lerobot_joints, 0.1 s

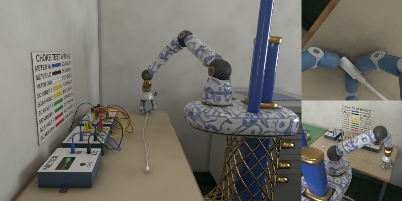R joints 67 56 34 99 -53 39 -106, 418 -343 808, 1 -8 -100, -23 97 -8, 20, tips 0 -26 132, 13 7 133, -11 6 133. Torso joints 564. Base. Camera 443 1138 1210, -4 -98 -21, -100 3 3
{"j1.pos": 67.3, "j2.pos": 55.8, "j3.pos": 34.3, "j4.pos": 98.8, "j5.pos": -53.2, "j6.pos": 39.4, "j7.pos": -106.0, "grip.pos": 14, "thumb_x.pos": 0.0, "thumb_y.pos": -25.8, "thumb_z.pos": 132.3, "index_x.pos": 13.0, "index_y.pos": 7.4, "index_z.pos": 133.1, "middle_x.pos": -11.1, "middle_y.pos": 6.2, "middle_z.pos": 132.7, "t1.pos": 564.4, "forward.pos": 0.0, "left.pos": 0.0, "turn_left.pos": 0.0}

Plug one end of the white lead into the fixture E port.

{"j1.pos": 67.9, "j2.pos": 54.7, "j3.pos": 35.2, "j4.pos": 99.0, "j5.pos": -52.2, "j6.pos": 40.5, "j7.pos": -106.8, "grip.pos": 12, "thumb_x.pos": 0.0, "thumb_y.pos": -25.0, "thumb_z.pos": 132.2, "index_x.pos": 11.7, "index_y.pos": 6.9, "index_z.pos": 132.4, "middle_x.pos": -10.2, "middle_y.pos": 5.5, "middle_z.pos": 132.3, "t1.pos": 564.5, "forward.pos": 0.0, "left.pos": -0.2, "turn_left.pos": 0.0}
